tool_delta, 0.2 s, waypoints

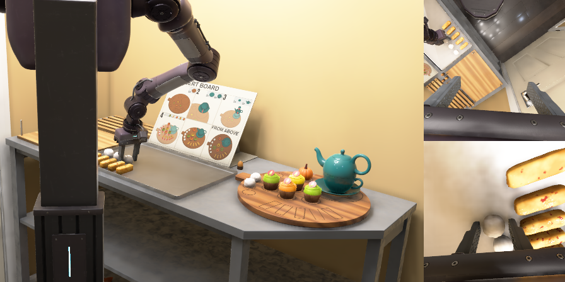R -272 643 1862, -14 97 19, -80 0 -60, 46. L -611 73 1822, 0 100 0, -99 0 -16, 110. Base. Camera 665, 2 29 96, 100 -5 0

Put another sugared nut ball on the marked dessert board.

R500500499500500501485 L500499500 B500500500
